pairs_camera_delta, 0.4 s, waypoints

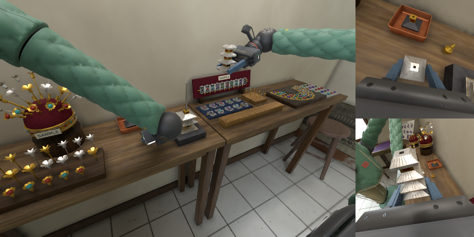R 185 -195 601, -82 57 -9, -43 -50 75, 53. L -112 75 648, -40 25 88, 83 -31 47, 59. Camera 1238, 0 -83 -55

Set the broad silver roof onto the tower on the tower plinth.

R: position x=+0 y=+0 z=+0 grip=-10 | L: position x=+0 y=-25 z=-17 rotation rx=-0.1 ry=+0.0 rz=+0.0 grip=-10
